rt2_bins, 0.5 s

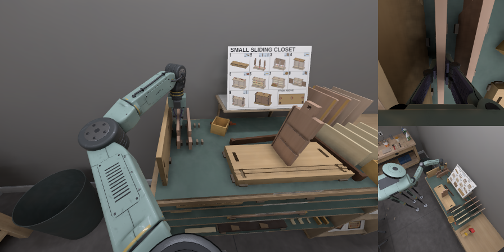R 804 21 118, 0 0 -100, 0 -100 0, 14. Base. Camera 243 -5 506, 80 -4 -60, -6 -100 0

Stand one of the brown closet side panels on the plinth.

0 127 128 184 128 128 128 255 128 128 128
